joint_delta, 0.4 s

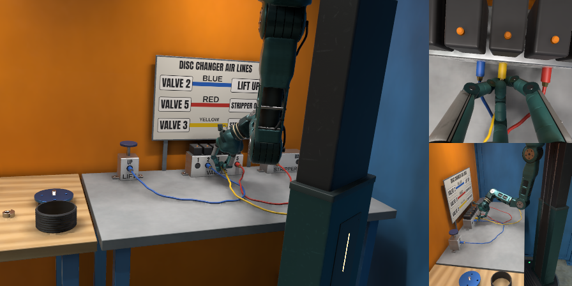R joints 50 3 101 51 -85 88, 415 -226 896, 34 -13 -93, -75 -64 -18, 7, tips 0 -9 154, 12 7 155, 10 -6 134. Torso joints 773. Base. Camera -529 927 1356, 63 -74 -24, -74 -66 8

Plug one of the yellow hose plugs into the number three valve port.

R502495507501498499493t500497496i488493492m500500500 B500500500
